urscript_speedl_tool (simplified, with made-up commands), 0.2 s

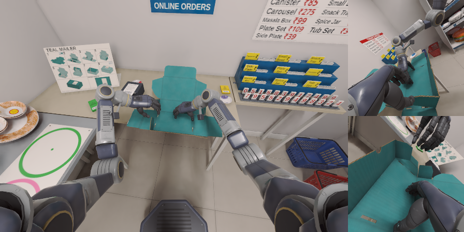R 61 604 490, 1 99 12, -97 -2 23, 90, tips 15 -7 124, 20 98 125, 4 98 125, -13 99 122, -28 99 105. L -110 498 432, 33 94 11, -92 35 -18, 42, tips 16 -19 125, 21 -75 126, 4 -76 126, -12 -76 122, -27 -78 109. Base. Head 0 50. Camera 1470, 0 77 64, 100 0 0

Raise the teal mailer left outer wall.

right: speedl(in_tool([0.000, 0.000, 0.000, 0.00, 0.00, 0.00]), a=5)
right: rq_move(25)
right: set_thumb([0.000, 0.000, 0.000])
right: set_index([0.000, 0.000, 0.000])
right: set_middle([0.000, 0.000, 0.000])
right: set_ring([0.000, 0.000, 0.000])
right: set_little([0.000, 0.000, 0.000])
left: speedl(in_tool([0.054, 0.192, -0.034, 0.14, -0.16, -0.51]), a=5)
left: rq_move(144)
left: set_thumb([0.000, 0.000, 0.000])
left: set_index([0.000, 0.000, 0.000])
left: set_middle([0.000, 0.000, 0.000])
left: set_ring([0.000, 0.000, 0.000])
left: set_little([0.000, 0.000, 0.000])
set_base([0.000, 0.000, 0.00])
set_head([0.00, 0.00])
